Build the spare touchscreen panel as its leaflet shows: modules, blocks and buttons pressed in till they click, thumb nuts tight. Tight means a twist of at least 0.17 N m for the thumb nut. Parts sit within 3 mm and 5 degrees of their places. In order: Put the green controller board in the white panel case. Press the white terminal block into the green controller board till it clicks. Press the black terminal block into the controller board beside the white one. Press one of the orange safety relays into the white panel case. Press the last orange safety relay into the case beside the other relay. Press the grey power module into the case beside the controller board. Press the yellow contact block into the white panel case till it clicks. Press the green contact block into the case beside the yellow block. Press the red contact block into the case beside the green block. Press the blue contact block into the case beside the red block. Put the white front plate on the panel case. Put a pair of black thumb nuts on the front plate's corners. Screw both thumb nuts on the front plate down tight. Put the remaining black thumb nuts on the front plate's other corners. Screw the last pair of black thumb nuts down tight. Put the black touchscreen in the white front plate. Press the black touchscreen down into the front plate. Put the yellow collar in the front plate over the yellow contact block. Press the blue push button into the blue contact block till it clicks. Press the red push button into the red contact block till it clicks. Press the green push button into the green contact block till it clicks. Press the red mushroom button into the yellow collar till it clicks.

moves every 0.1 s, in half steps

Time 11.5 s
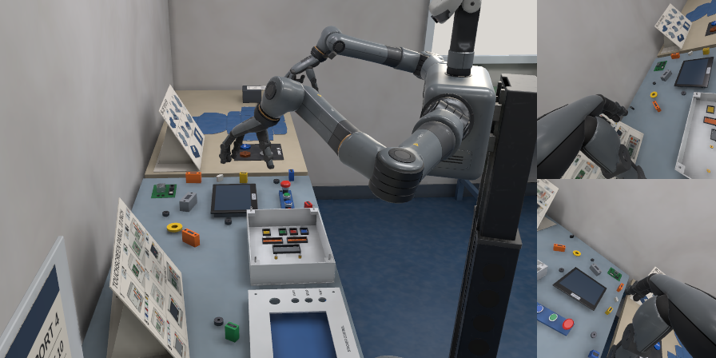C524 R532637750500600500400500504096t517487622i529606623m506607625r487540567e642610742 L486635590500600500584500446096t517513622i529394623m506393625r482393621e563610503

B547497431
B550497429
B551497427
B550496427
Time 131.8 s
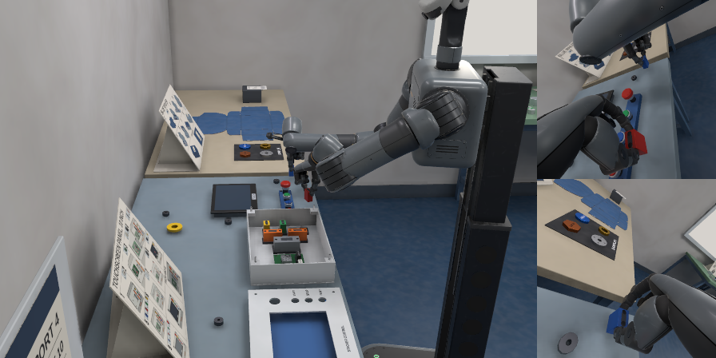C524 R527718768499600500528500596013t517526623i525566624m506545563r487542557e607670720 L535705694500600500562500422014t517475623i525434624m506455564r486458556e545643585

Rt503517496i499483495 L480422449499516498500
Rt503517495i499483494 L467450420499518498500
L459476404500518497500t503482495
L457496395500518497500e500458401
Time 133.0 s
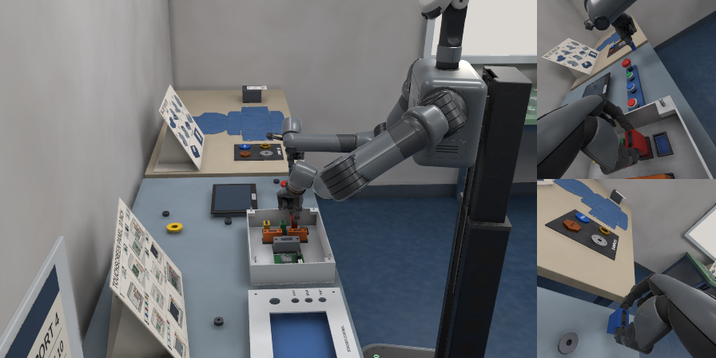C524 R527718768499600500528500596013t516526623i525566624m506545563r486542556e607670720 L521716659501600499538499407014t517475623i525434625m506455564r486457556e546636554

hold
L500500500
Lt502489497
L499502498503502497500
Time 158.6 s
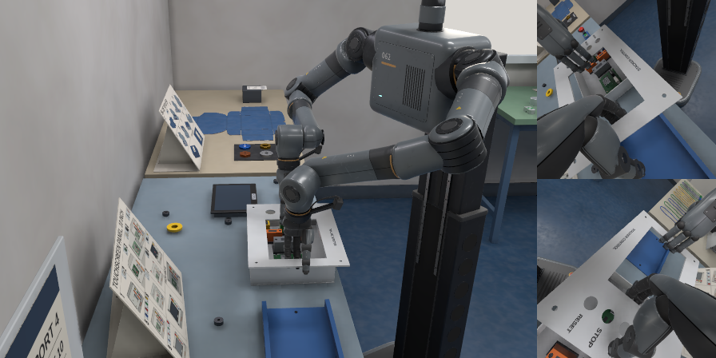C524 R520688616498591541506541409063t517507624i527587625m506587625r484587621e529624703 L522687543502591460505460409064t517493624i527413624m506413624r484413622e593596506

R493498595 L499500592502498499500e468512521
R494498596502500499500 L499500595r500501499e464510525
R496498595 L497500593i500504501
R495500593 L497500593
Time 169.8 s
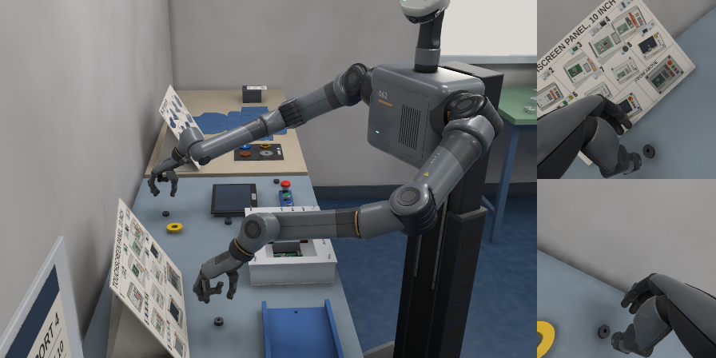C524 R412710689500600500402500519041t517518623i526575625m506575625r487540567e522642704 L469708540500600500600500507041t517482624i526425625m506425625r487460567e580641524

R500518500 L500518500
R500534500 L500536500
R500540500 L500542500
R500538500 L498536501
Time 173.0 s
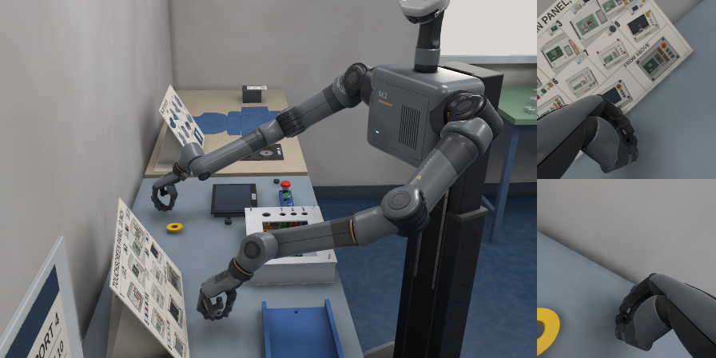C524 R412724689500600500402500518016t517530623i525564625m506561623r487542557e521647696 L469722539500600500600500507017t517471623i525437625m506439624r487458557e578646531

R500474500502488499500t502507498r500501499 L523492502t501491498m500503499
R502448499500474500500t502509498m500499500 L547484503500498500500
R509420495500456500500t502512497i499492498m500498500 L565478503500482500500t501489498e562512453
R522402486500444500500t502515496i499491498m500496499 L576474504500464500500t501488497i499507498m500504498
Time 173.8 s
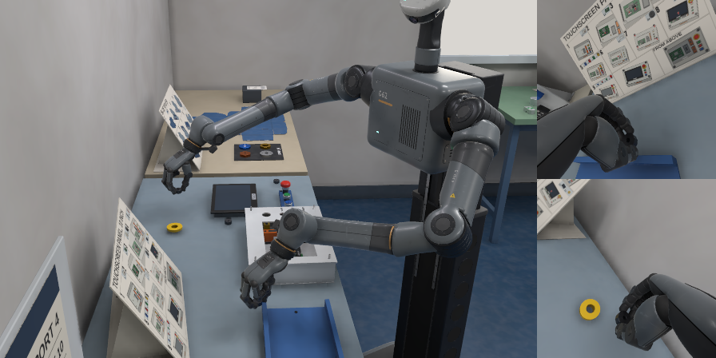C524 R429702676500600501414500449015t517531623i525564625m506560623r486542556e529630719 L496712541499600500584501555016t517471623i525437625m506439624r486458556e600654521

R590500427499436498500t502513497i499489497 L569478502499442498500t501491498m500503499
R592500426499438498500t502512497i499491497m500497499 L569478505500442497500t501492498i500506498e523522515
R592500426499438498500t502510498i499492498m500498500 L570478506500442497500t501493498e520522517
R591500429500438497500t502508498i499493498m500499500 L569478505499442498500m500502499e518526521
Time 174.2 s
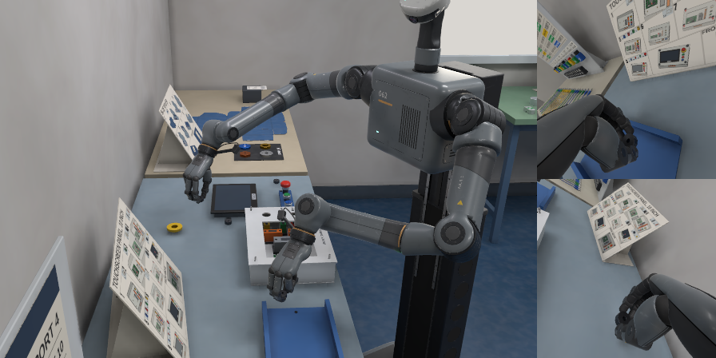C524 R449701660499600501447500415015t517530623i525564625m506560624r486542556e533626724 L512707542499600501552500585017t517471623i525437625m506439624r486458556e607659524

R591500429500438497500t502507498i499494498 L569478505499442498500i500505499
R586500431499440498500t501505499i500495499m500500499 L565478506500444497500t501491498
R566500448499456498500t501504499m500501500r500500501 L551484504500458497500t502490498i500506499m500503499
R543500467500472497500r500500502 L532492504499474498500i499507498
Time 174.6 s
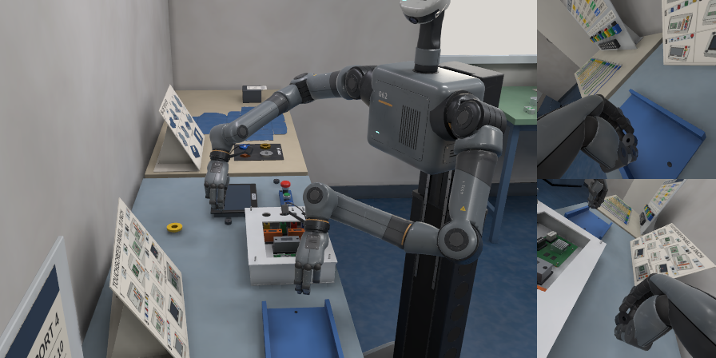C524 R465701648499600500482500402017t517529624i525564625m506561624r486542557e533626725 L524703543498600501519500598017t517471623i525437625m506439624r486458556e611665530

R531500474500478497500t501506498 L523494502497480497500i499508498m500505499
R529500476499480498500t501504499r500499502 L520494502500482497500t501493498i499507498m500503499
R528500477499480498500 L514490507501484502500t500495499i500505498m500502499e510528546
R531500474500478500500t501506499m500499500 L518490509501482502500t500496499i500504499m500501499r500500501e530564632
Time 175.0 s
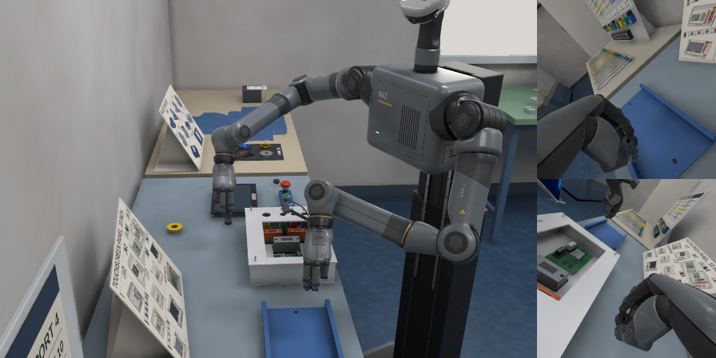C524 R472701642500600500498500400017t517529623i525564625m506561624r487542559e532628723 L527701543498600501506499600017t517472623i525438625m506439624r486458556e613669536

R550498460500466500500 L547488503500474497500r500500502e543566673
R576500444500450500500i499494498m500498499r500501499 L575484502497464497500t501493499e545542666
R588498431500442500500 L575480502496472498500t501492498i500505498m500502499e542518619
R592498426502438499500m500499500 L561482501499488498500r500500499e541506562
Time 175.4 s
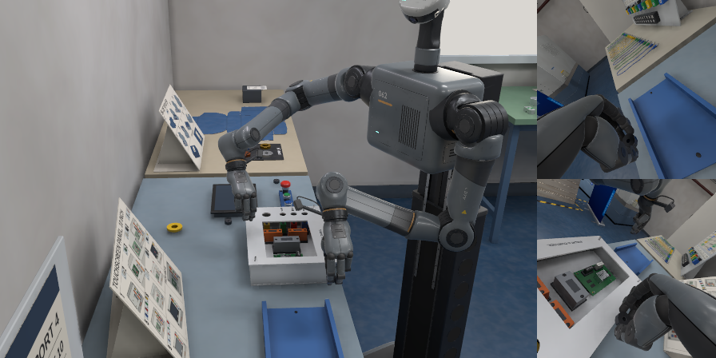C524 R488701630500600500536500407016t517529624i525564625m506560623r487542558e529631720 L542697544499600500485500599017t517471623i525437625m506439624r487458558e622679569

R590498424502438499500t501507498 L536490499t501494499i500505499e528502524
R589500428500440500500t502508498m500499500 Lt501492498i500506499m500503499
R573500441499450498500r500500499 L500500500
R553500458500464497500 Lt501494499i500505499m500502500
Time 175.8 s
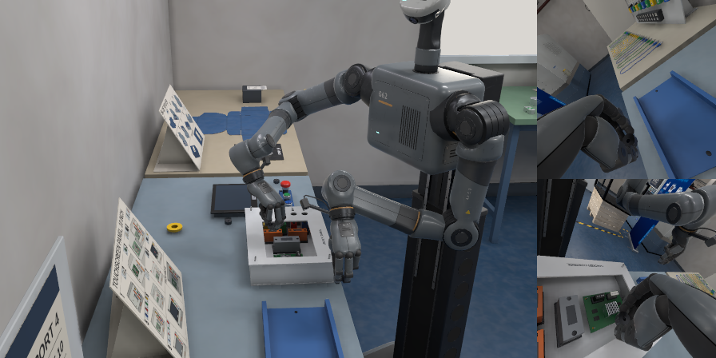C524 R506701615500600500571500430016t517529623i525564625m506561624r486543558e523638710 L545696544499600500485500599017t517471623i525437625m506439624r486458557e626679572

R530500477502480499500r500500499 Lt501495499
Rt501505499m500499500 Lr500500501
Lt501496499i500504498m500501499
Rr500500501 Li500503499r500501502
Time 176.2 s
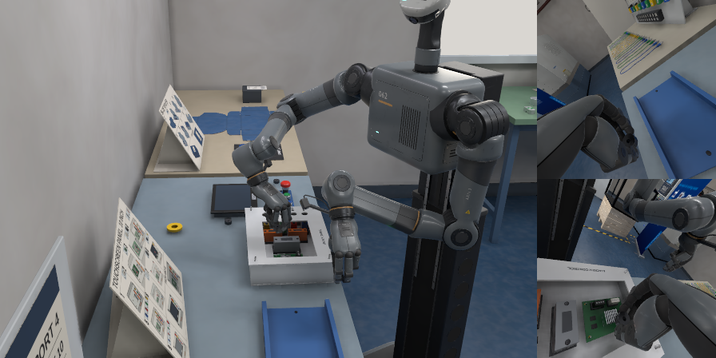C524 R509701613500600501575500434016t517529623i525564625m506560624r486542557e522640707 L545696544500600500485500599018t517472624i525438625m506439624r487458558e626679572

Ri500495499m500500499 Lt501496499r500501502
Lt501495499r500501502
Lt501494499i500505499 B499500498
Rt501506499r500499501 Lr500499500 B494500488
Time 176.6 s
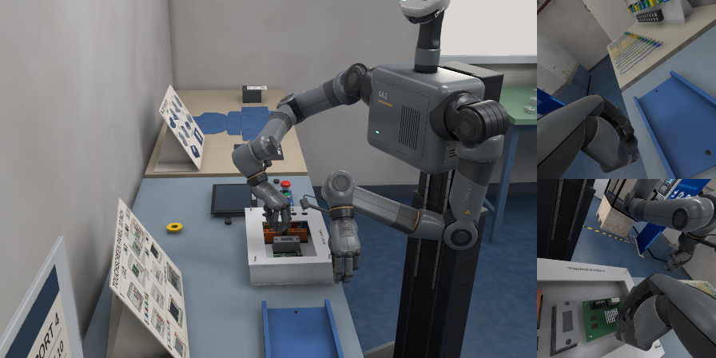C524 R509701614501600501575500433017t517529623i525564625m506561623r487542558e522640707 L545696544500600500485500599018t517472623i525437625m506439624r487459560e626679572

Rm500499500 Lr500499499 B487500472
R504498505498500501500i500494498 B480501455
L504496507t501495499i500504499 B475501443
B471502435
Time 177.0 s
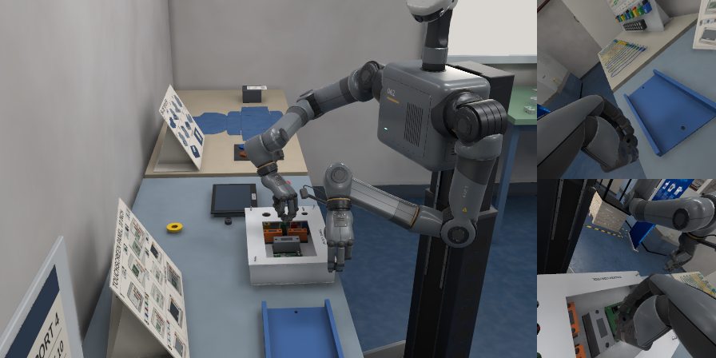C524 R516701633500600500565500424017t517529624i525564625m506561624r487542559e540640721 L542696559500600500499500600018t517472624i525437625m506439624r487458559e626679575

R501498502i500495499m500500501 Lm500501500r500501501 B469502431
Lt500496499 B468502430
B470502435
Rt501504499i500495499 B473502442
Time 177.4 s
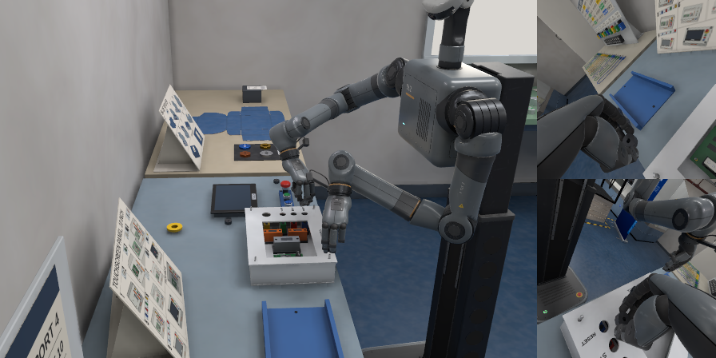C524 R532701660500600500547500412017t517529624i525564625m506561625r487542559e573639741 L543696582500600500520500598018t517472623i525437625m506439624r487459560e627679579

Rr500500501 Lr500500501 B478501454
Ri500496499r500500502 Lt501496499 B485501469
R496500495t501503499m500501500 L496502495 B492501485
R495502494i500497499r500500502 L495502494
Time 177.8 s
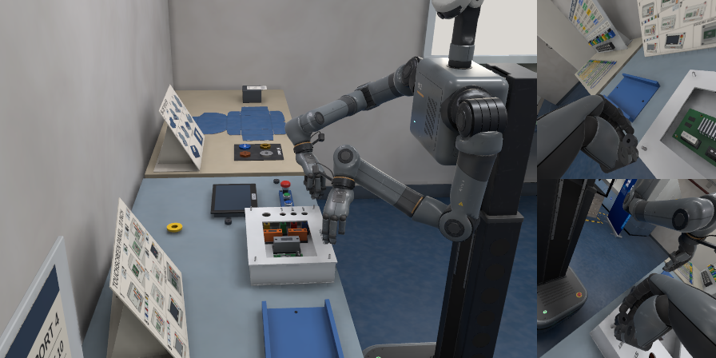C524 R541700669500600500540500408018t517528624i525564625m506561625r487542561e592639748 L544696590499600500528500596018t517472623i525438625m506439624r487459561e629679582

hold
Rt501505499i500496499m500499499 L499502498
Rt501506499 Lt501495500
Rt501508499i500495499m500498499r500500498 L504498502t501495499r500500499
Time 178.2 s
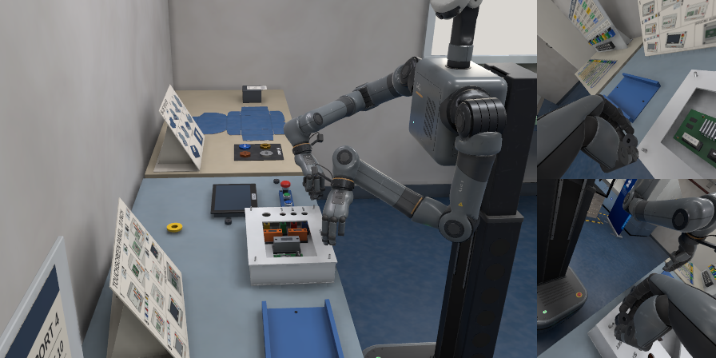C524 R540701668500600500540500409017t517529623i525564625m506561624r487542562e591640747 L544696590500600500528500596018t517472624i525437625m506439624r487459561e629679581

Rt501508498i500494498
Rr500500497 Lt501496499
Rt501506499r500501498
Rt501505499i500495499m500499500 Lr500500501
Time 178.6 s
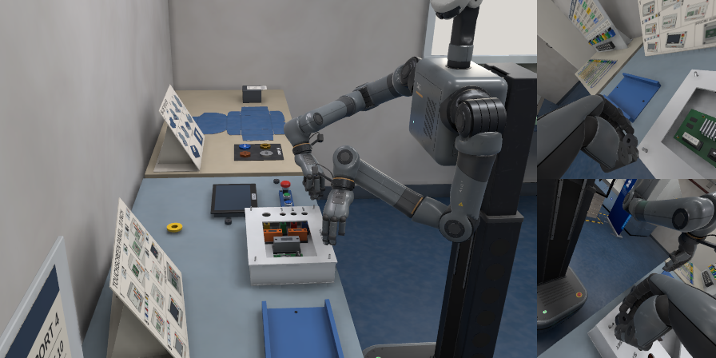C524 R540701668500600500540500409017t517529624i525564625m506561624r487542558e591640747 L544696590500600500528500596018t517472624i525437625m506439624r487459560e629679581

Rt501506499 B500500500
L500508500
L500520500
Rt501505499 L499520498
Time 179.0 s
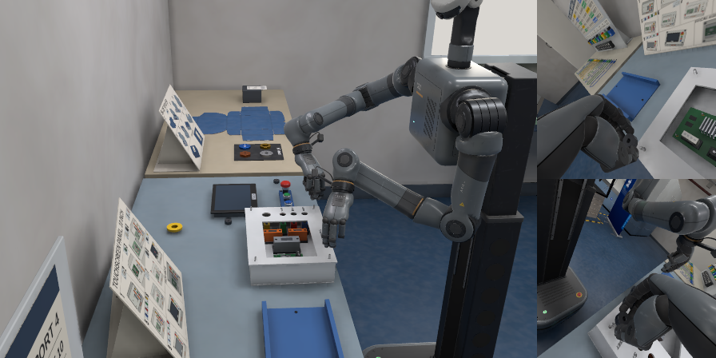C524 R540701668500600500540500409017t517529624i525564625m506561624r487542558e591640747 L544699590500600500528500596018t517472624i525437625m506439624r487459561e630679581

Rt501504499m500500499r500499501
Ri500496499r500499502 L500502500
hold
Rm500500501
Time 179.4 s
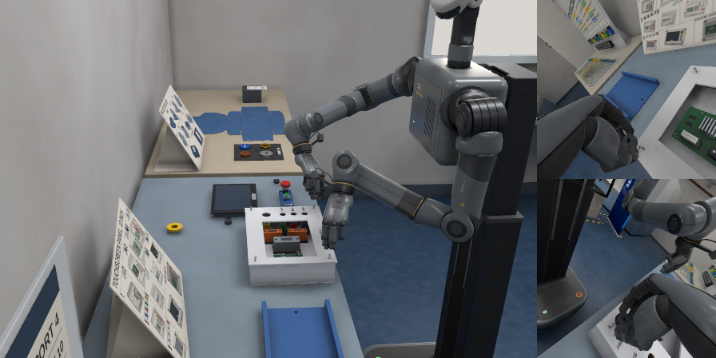C524 R540701668500600500540500409017t517529624i525564625m506561623r487541560e591640747 L544700590500600500528500596018t517472624i525437625m506439624r487459561e630679581

R500506500499500498500t501506499i500495499 L500504500
R501516502499500496500m500499500r500500499 L500512503500500503500
R501522502498500494500 L500518506500500506500
R501522502498500494500t501505499 L501520504501500504500
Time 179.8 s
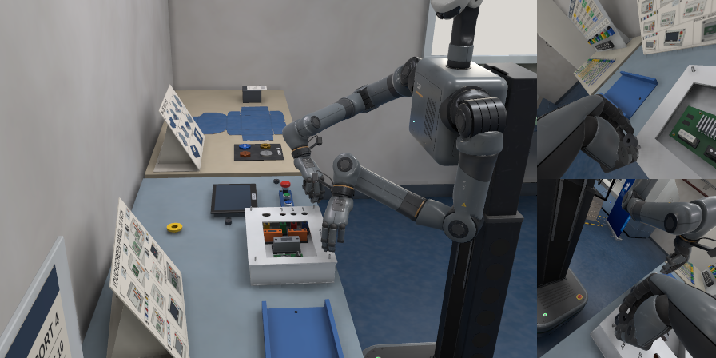C524 R540704668503600499540497408017t517529624i525564625m506561624r487541559e591641746 L544703590497600500528500596018t517472624i525437625m506439624r487459561e632679581

R503518500t501504499 L501516502501500504500
R500510497m500501500r500500501 L502510499
R499506496 L502508496
R499506496t501504499i500496499m500499500r500500502 L502506493
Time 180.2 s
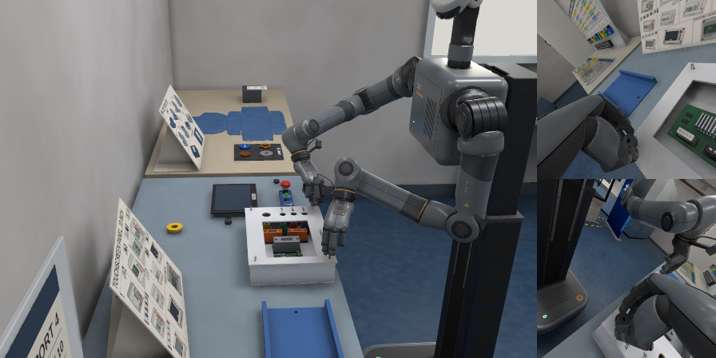C524 R540707668504600499540497409017t517529624i525564625m506562624r487541560e591642745 L544705590496600501528501596018t517472624i525437625m506439624r487459561e634679581

R499506496m500499500 L500506494
R499504496 L502506496
R500504497
L500502500
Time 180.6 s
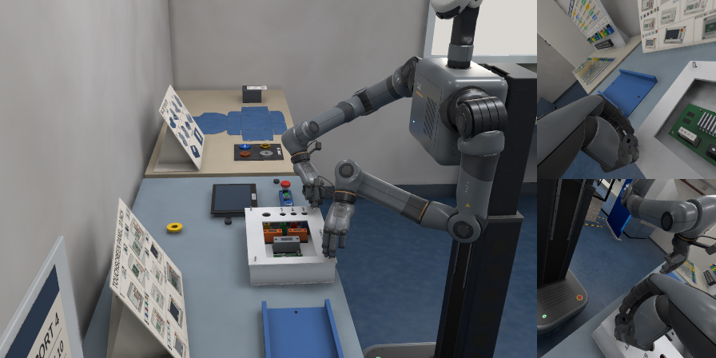C524 R540708667504600499540497409017t517528624i525564625m506561624r487541561e590643745 L544706589496600501528501596018t517472624i525438625m506439624r487459561e634679580

R500502500 L500502500
R498502501 L500502500
L500502500
hold
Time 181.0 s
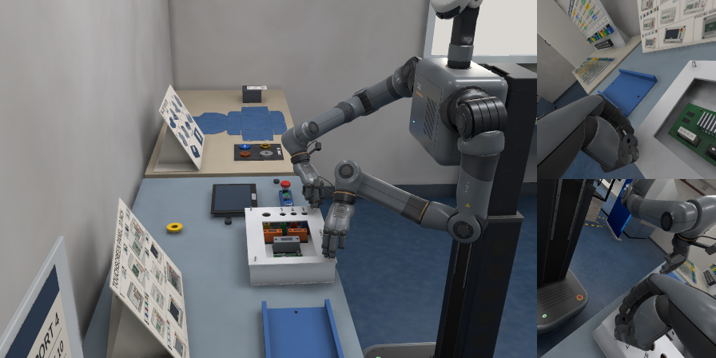C524 R540708667504600498540497409017t517528624i525564625m506561624r487541561e591643745 L544706589496600501528501596018t517472624i525438625m506439624r487459561e634679580

R500500500
hold
hold
R500504500 L500504500
R500510500 L500510500
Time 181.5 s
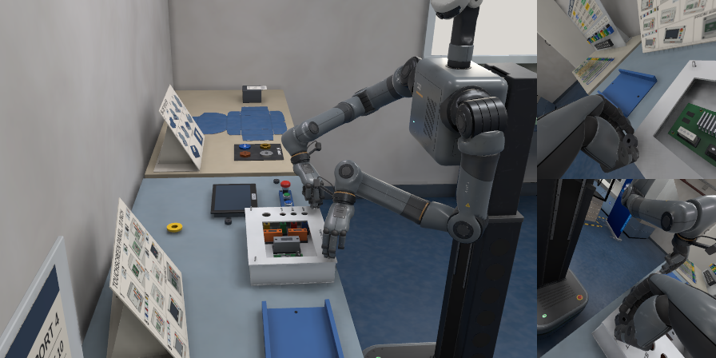C524 R540709667504600498540497409017t517528624i525564625m506561624r487541561e591643745 L544707589496600501528501596018t517472624i525438625m506439624r487459561e634679580

R500512500 L500512500
R500508500 L500508500t499496499
R500506500500524500500 L500504500500530500500
R501504502500560500500 L499504498500578500500e539492410
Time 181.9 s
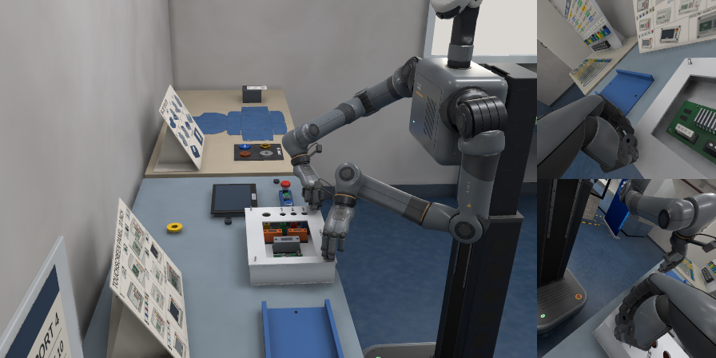C524 R540710667504600498533497406017t517529624i525564625m506561624r487541561e592644745 L544708590496600501536501593018t516472623i525438625m506439624r487459561e636679577

R504502502500582500500t501505499 L500502497503608500500
R504502502500590500500t501506499i500495499r500500499 L500502497503616500500t501494499e541460362
R503502500498592501500t502506499 L502502499500616500500t501492499m500502500r500500499
R504502499498590501500i500495498m500499499r500500498e594538494 L502502499500616500500m500502499r500499498
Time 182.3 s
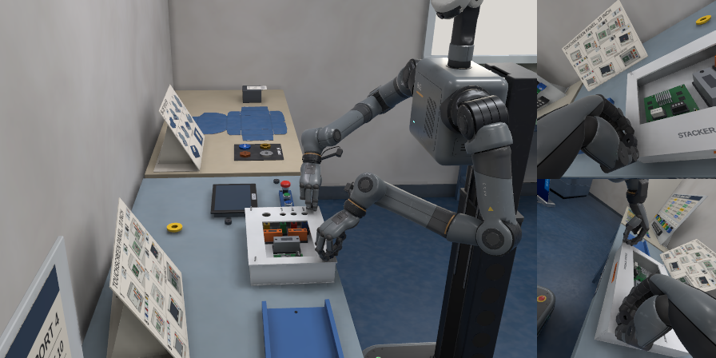C524 R540710668503600497469498405016t516529623i525564625m506561624r487541561e608644751 L544708590498600503594501535018t517472624i525438625m506439624r487459561e644671549

R503502497497590500500 L500502497503618500500t500493499i500504499
R503502497498590501500t503505499i500496499m500499500 L500502497503618500500t500495499r500499498e448392363
R505500496500586503500t503506499i500495499m500499500 L500500500503612500500t499497499i500503499m500502500r500501500
R503500497498580501500t504509498m500498499r500501499 L500500500504600499500t500498499m500501500r500501501
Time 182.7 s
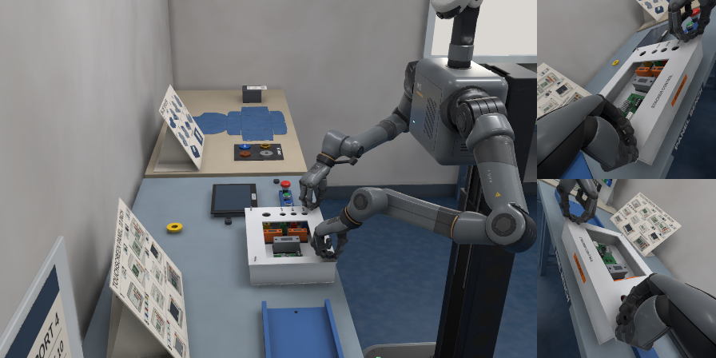C524 R540710668499600495417497445016t516529623i525563625m506561624r487541559e630659740 L544708590501600503586500450018t517472624i525438625m506438624r487458559e634650521

R503500497498574501500t504508498m500498499r500501498 L500500497504594499500r500501502
R503500497500572500500t504507499 L500500497502592499500r500500502e406420469
R502500496500570500500m500499500 L499500496502588499500t501494499i500504499m500503499
R503500495501574502500t502506499 L500500497502594499500t500491498i500506498m500504498r500500499
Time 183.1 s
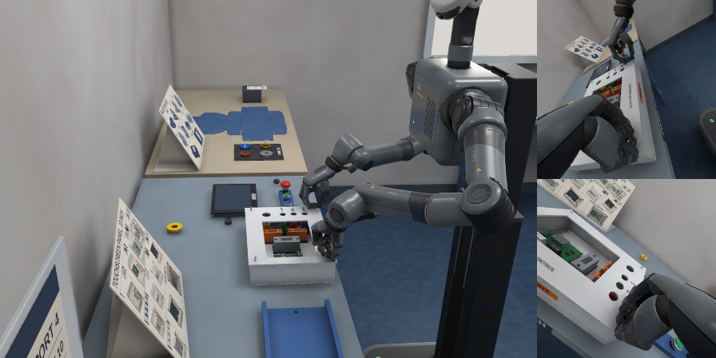C524 R540710669497600496400497497016t517529624i525564625m506561624r486542557e642671718 L544708590503600501534500406018t517472623i525437625m506438625r487459561e614633513

R503500495501584502500r500500501 L500500497502608499500t500490498m500505498r500499497
R502500493500588500500t502505499i500496499m499500500e482522416 L500500500503616497500t500492498
R502500493500590500500t502503499r500499502e444518461 L500498500503618497500r500499498
R499500496500592500500t502502500i500498500r500500501e422518472 L500498500502618499500t500496499i500503499m500503499
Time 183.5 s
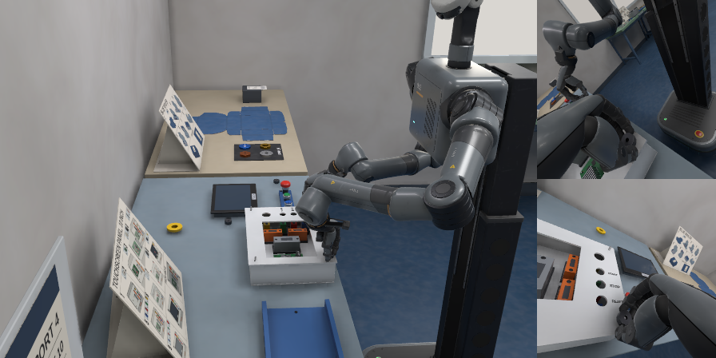C524 R541710668495600499419497558019t515527624i525564625m506563625r487542558e639677701 L544709590503600499452501412017t517471623i525438625m506438624r487458558e595635522

R499500496500592500500t502502500i500499500r500500499e428516445 L501498502499616498500t501500500i500499500m500501500r500501501
R498498494500570500500t504503500i500501500m500500499 L500498500499588498500t500501500m500499500
R496498493500534500500t506501500m500502500 L499498498499542498500t500501500i500498500m500498500
Ri500502499m500503500 Lt499501500i500497500m500497500r500500501
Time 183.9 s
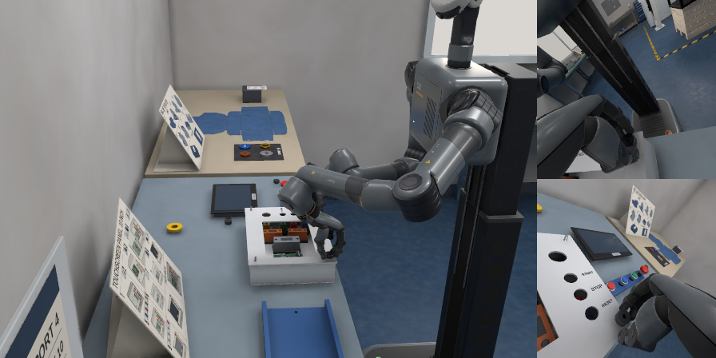C524 R542710668496600501455497589022t509525624i525567626m506562624r487542558e630679691 L544708590502600497410500457021t517473624i525436625m506437625r487459559e583636531

Rt508500500i500502499m500503500 L500500500t500502500i500497500m500497500
Rt508494500i501507499m500509500r500499503 L498500501500500500500t500508500i501491500m500491500r500501503
Rt510493500i501508500m500509501r500499505 Lt500507500r500501505
Rt511493500i500504500r500498506 L499502498t500504500r500501505
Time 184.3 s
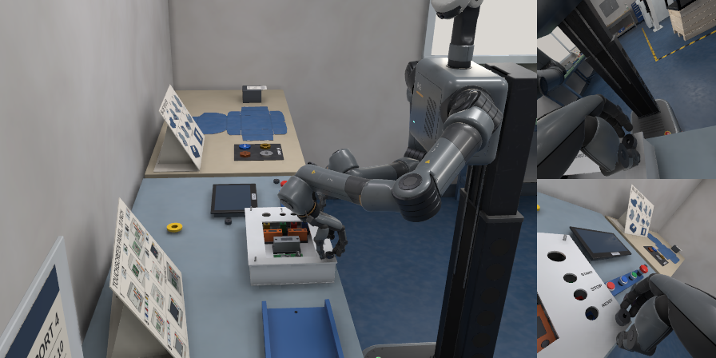C524 R541710668496600501456497590036t511519623i526573625m506570624r487541560e630679691 L544708590502600497410500457034t517479624i526428625m506429625r487459562e583636531

Rt511498500r500499505 Lr500500504
R492494496500476500500t511501500r500500504 L500500500501474502500
R487490500499428493500t512503500e507494577 L497496503504426505500r500500502
R487490503498396491500t510505500e512484617 L498496501505394506500
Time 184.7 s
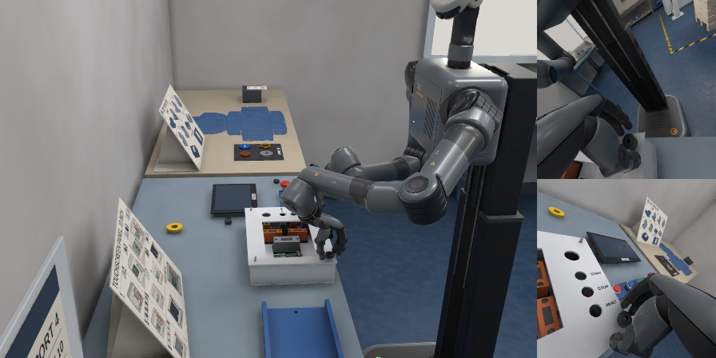C524 R540709668499600501434498575040t521516623i526573625m506573625r487541566e630678698 L544708591501600498424500435037t517480624i526427625m506427625r487460566e588636527

R497494503499386496500t498504500r500500501e517468632 L499498498503384503500
R503496500500386500500t494503500 L502498499501386502500
R502496499498390501500t494502500e494440630 L500498500498390501500
R500498500498396501500 L499500498498396501500e585496471
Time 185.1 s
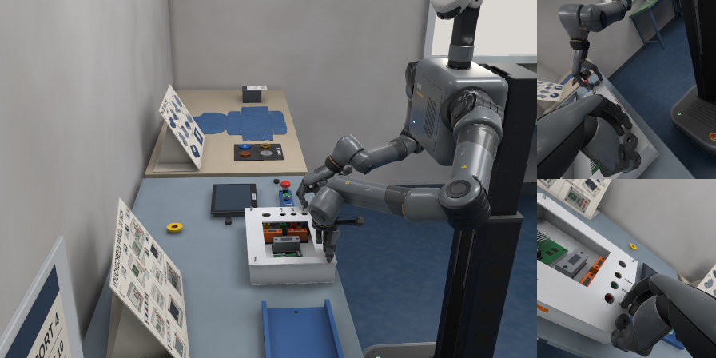C524 R540709668500600501400500500036t518520623i526573625m506573625r487541567e631669727 L544708590500600499499499400037t517480624i526426625m506427625r487460567e606632515

R498500501500402500500 L500502500501402502500e591522487
R498498501499406498500 L501500502501404502500
R499496498499404498500 L501500502500404503500e592568522
R500498500497404500500 L501500502500404503500
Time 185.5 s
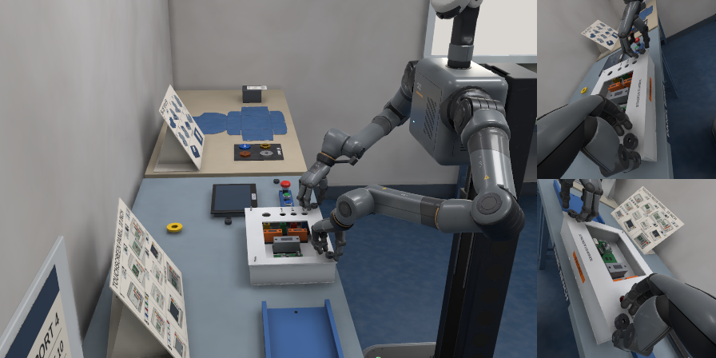C524 R540709667500600501427501432036t517521623i526573625m506573625r487541567e617650748 L544708590501600500566499425037t517480624i526426625m506427625r487460567e625641516

R500498503497406500500 L500500500500404503500
R497498503499404498500e399418517 L500500500497402503500
R497500503502404499500t499502500i500497500m500497500 L499500498496400501500t500497500i500503500m500503500
R497498500500396497500t499507500i499492500m500491500 L499500498497394500500t500491500i499509500m500508500
